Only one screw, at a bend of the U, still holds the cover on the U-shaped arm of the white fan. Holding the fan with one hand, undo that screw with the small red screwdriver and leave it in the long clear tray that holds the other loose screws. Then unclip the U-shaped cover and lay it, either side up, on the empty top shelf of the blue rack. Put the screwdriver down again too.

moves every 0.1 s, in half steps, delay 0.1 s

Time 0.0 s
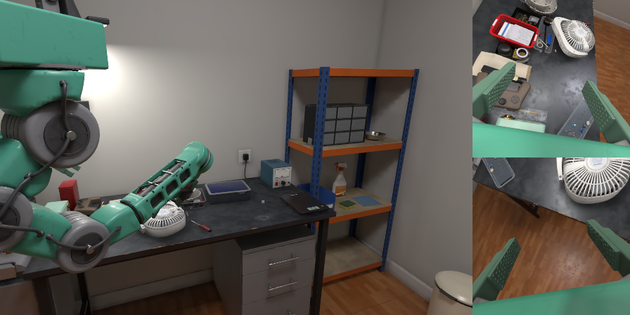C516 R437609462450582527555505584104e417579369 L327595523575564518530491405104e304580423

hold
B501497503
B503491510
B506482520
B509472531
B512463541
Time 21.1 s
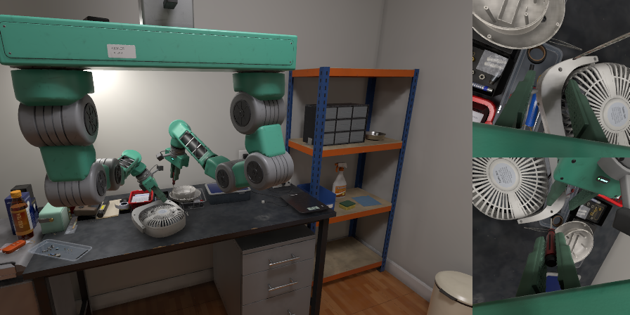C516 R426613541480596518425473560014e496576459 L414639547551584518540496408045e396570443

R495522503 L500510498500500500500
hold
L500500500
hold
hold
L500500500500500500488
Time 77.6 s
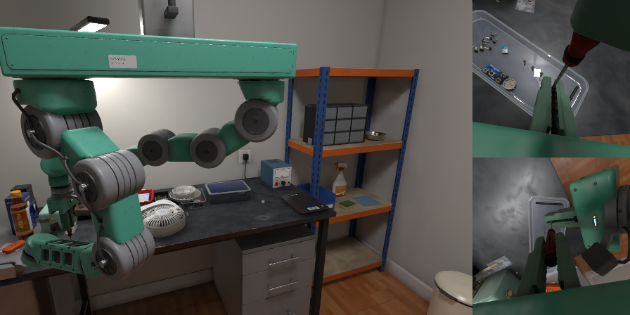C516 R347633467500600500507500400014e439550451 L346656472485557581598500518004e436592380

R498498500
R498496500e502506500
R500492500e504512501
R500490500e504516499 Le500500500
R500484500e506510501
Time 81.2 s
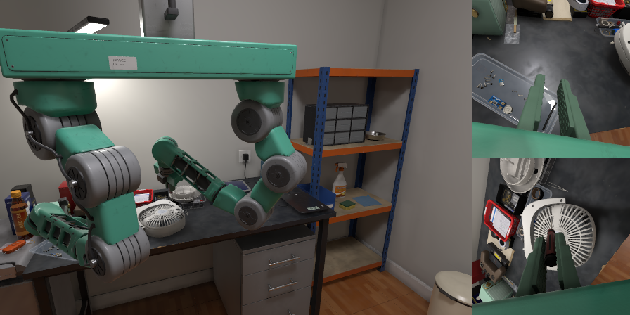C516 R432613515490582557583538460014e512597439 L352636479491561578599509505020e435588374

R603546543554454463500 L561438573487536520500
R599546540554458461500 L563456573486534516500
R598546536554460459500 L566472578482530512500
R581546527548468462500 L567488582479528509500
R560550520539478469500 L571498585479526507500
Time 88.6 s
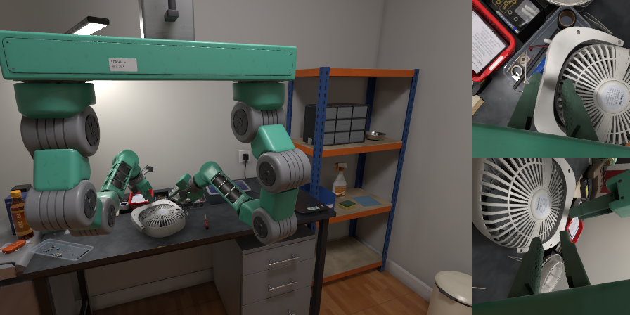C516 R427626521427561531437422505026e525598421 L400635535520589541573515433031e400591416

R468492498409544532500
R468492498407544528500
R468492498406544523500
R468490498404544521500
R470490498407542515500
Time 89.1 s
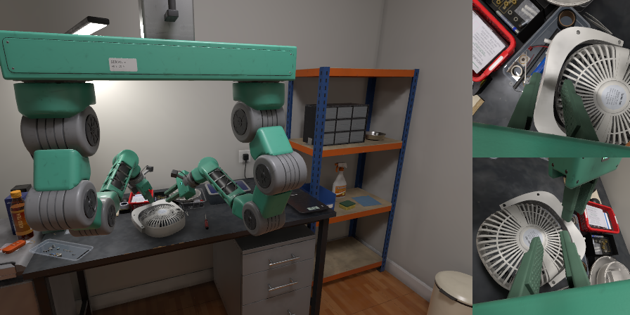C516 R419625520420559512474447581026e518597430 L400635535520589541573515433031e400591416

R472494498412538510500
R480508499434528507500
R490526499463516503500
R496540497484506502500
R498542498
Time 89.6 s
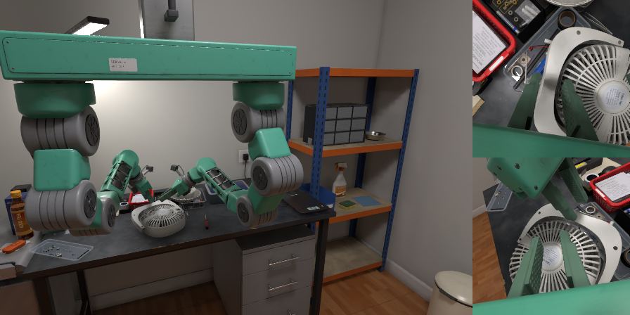C516 R414627520417556500499499600026e514596438 L400635535520589541573515433031e400591416

R500528502
R500512502
hold
hold
hold
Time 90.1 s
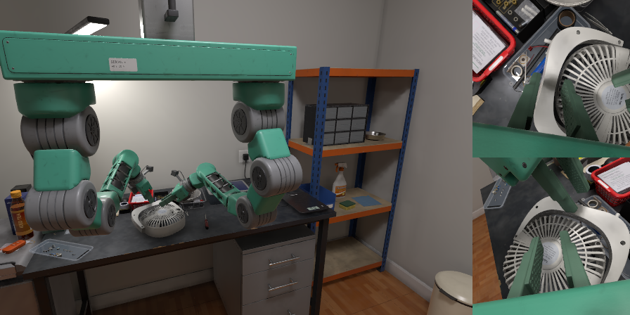C516 R414632520417556499499500600026e513597438 L400635535520589541573514433031e400591416

B500504500
B500515500
B501529500
B501543499
R492500497500502500500 B501553499
B501559500
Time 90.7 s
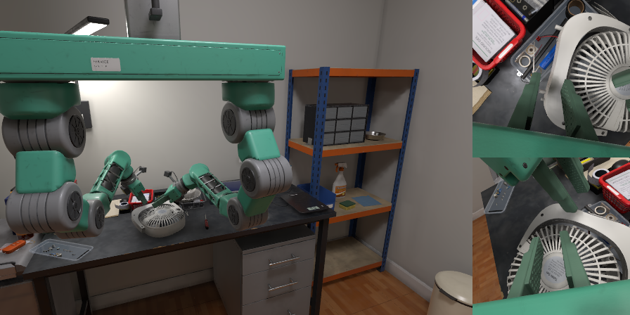C516 R404632516417556499499500600026e503597435 L390635531520589541573514433031e390591412

B501559500
B501553500
B501544499
B501532499
B500517500
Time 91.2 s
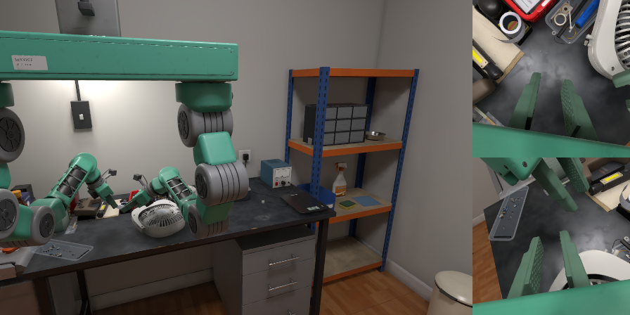C516 R376632506417556500500500600026e476597424 L362635521520589541573514433031e363591402

hold
hold
hold
hold
hold
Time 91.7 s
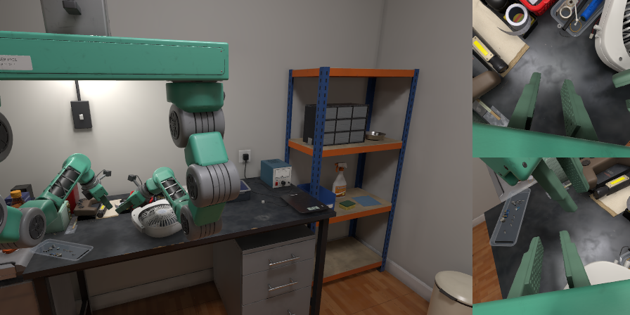C516 R373632505417556500500500600026e472597423 L359635520520589541573514433031e359591401

hold
hold
R495504479500498502500 L492480497500500500486
R486510454499494504500 L481458491500502498500
R478518422499490506500 L471450474501508494500
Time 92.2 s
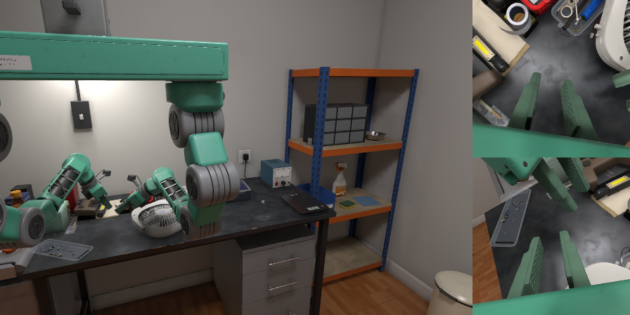C516 R373632504417556500500500600026e473597422 L358634520520589541573514433031e359591401

R473522405499490506500 L470462455500518486500
R470524393499488508500 L469488429500534472500
R469526389499486508500 L472514409504548460500
R469524391499486508500 L472528397508552455500
R469524391499488508500 L472530395511552451500
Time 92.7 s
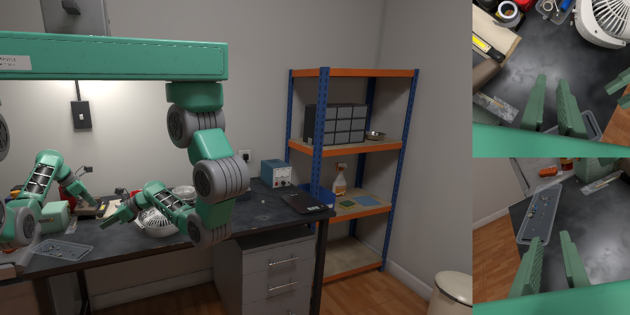C516 R366637480414551491490500599026e480597413 L351628506544583535558504419017e356589396

R471524391497488510500 L472526393513550449500
R470524393497488510500 L472526397515548452500
R470524395499486510500 L470530413514540458500
R474522399499488508500 L473536434513530465500
R479516420499490506500 L477546459507516479500
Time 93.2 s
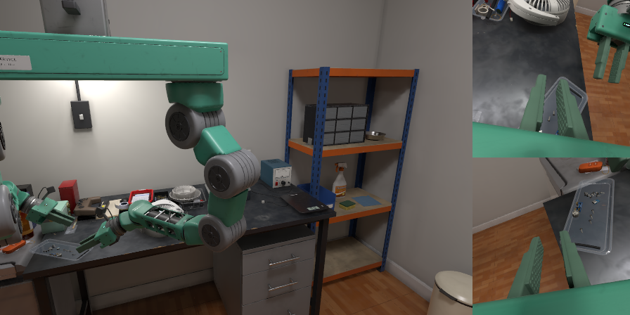C516 R358644452412544481479500598026e489596412 L344635480583553516520499402017e349588397

R486512442499492506500 L483556477
R492506469e503500505 L487556490e486522510
L487550494
L492530497
hold
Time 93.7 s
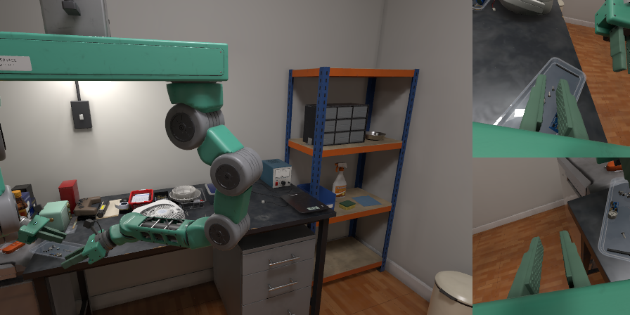C516 R354646439412541476474499596026e492596414 L339647474589544512513500401017e344590401

hold
L500500500
hold
L500506500500502500500
L500516502500504500500
L502524502
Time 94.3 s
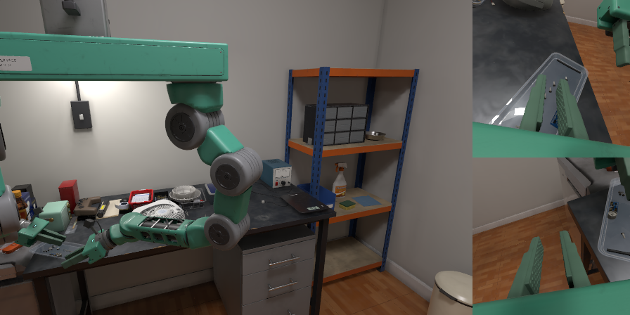C516 R354646439412541476474500596026e492596414 L338649474589544511513500401017e343590401

L502526502500502500500
L500524498
L500518500
L500512500
L500506500
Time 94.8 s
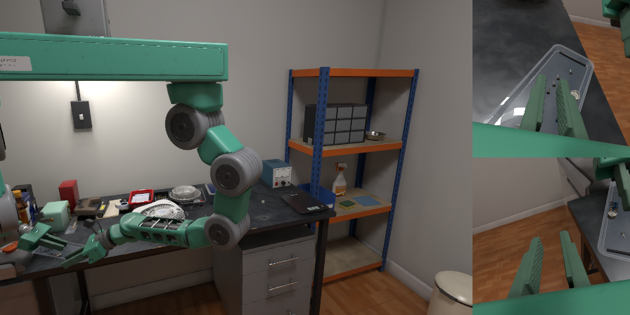C516 R354646439412541476474500596026e492596414 L339655474589544510511500401017e342592403

hold
hold
hold
L500500500500500500493
hold
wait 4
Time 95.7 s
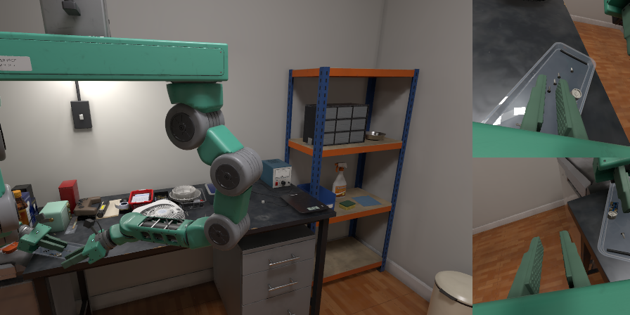C516 R354646439412541476474500596026e492597414 L339656474589544510511500401013e342592403

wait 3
L500502500
L500504500
L500504500
hold
L500502500
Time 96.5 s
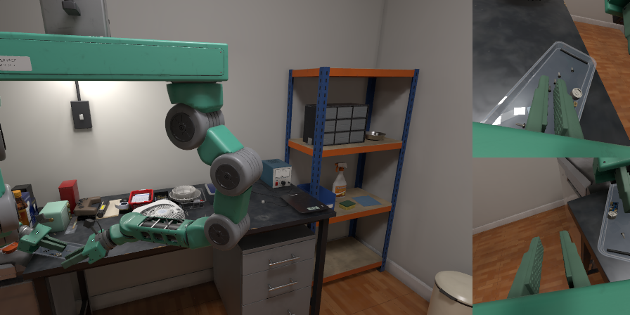C516 R354646439412541476474500596026e492597414 L339656474589544510511500401010e341592404

L500502500
L500502500
hold
hold
L500502500
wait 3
L500500500
hold
hold
L500498500500502500495
L500498500500502500495
L500500500500500500490
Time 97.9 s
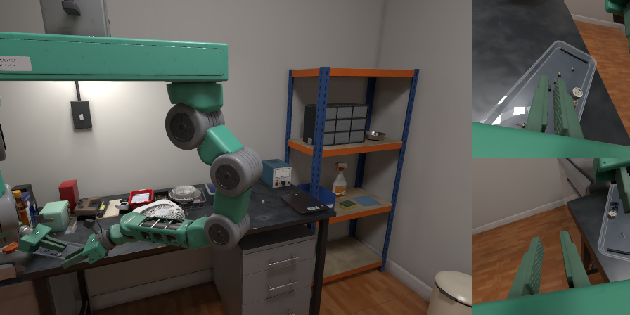C516 R354646439412541476474500596026e492597414 L339656474589545509510500401010e341592404

hold
hold
hold
hold
hold
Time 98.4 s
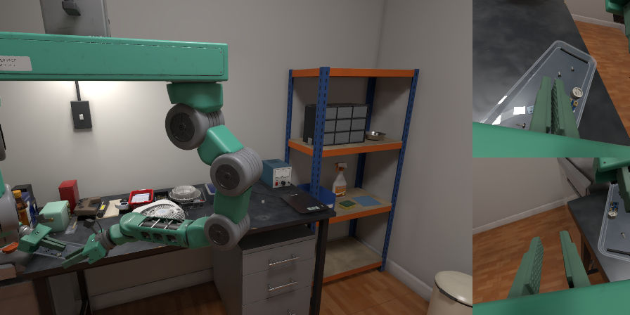C516 R354646439412541476474500596026e492596414 L339657474589545509510500401004e341592404

hold
hold
hold
hold
L500498500
L500494500
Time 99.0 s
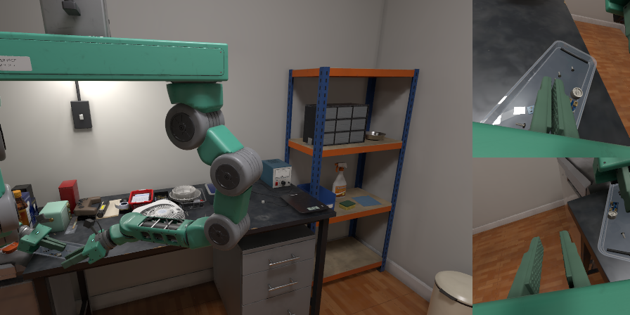C516 R354646439412541476474500596026e492596414 L339657474589545509510500401003e341592404

L500490500
L500486500
L500480500
L500480500
L500486500
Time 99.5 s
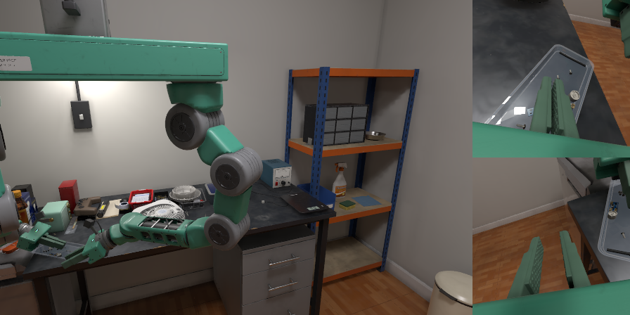C516 R354646439412541476474500596026e492597414 L339654474589545509511500401003e342591403

hold
hold
hold
L500502500504504513500
L498504500506508529500
L494506499508514547500
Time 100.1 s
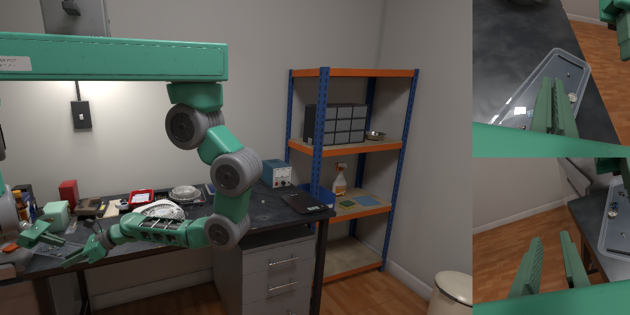C516 R354646439412541476474500596026e492597414 L338652474588547509510501400003e343591402

L492506499510520558500
L488504498511522566500
L488506498511522568500
L486508498510522570500
L486508500510522570500
